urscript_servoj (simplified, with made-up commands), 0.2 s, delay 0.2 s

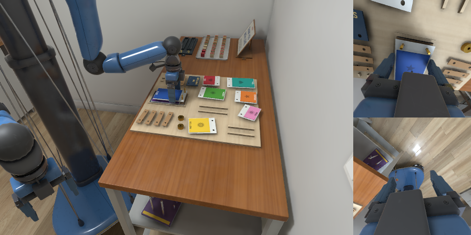R joints -7 9 105 0 -114 7, 474 -166 90, 0 0 -100, 0 -100 0, 94. L joints 50 -12 118 0 -106 -14, 259 429 41, 0 0 -100, 58 -81 0, 89. Torso joints 730. Base. Camera 940 -117 626, -60 48 -64, 66 75 -5
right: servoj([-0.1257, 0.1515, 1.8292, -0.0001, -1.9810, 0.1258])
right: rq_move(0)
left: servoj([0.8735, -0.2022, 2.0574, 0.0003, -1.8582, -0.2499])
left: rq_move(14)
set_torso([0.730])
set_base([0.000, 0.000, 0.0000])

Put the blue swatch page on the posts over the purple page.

left: servoj([0.8757, -0.2056, 2.0302, 0.0001, -1.8269, -0.2521])
left: rq_move(27)
set_base([0.000, 0.000, -0.0001])
